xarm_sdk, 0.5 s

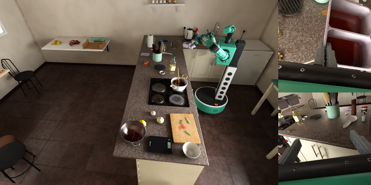R 400 -422 274, 72 68 -13, 68 -73 -6, 110. L 534 145 346, 67 -15 -72, -22 -97 0, 3. Base. Camera 502 2419 1305, 28 -71 -65, -94 -34 -3
right.set_servo_cartesian([400.0, -421.7, 274.2, -157.2, -81.6, 20.5])
right.set_gripper_position(850)
left.set_servo_cartesian([534.3, 145.0, 346.4, -179.7, -43.7, -13.2])
left.set_gripper_position(21)
base.move(0.0, 0.0, 0.0)

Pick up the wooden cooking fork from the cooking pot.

right.set_servo_cartesian([399.6, -419.2, 275.3, -158.8, -81.6, 22.1])
left.set_servo_cartesian([533.3, 147.8, 347.5, -180.4, -44.1, -12.7])
left.set_gripper_position(0)
base.move(-14.4, 72.8, 0.6)
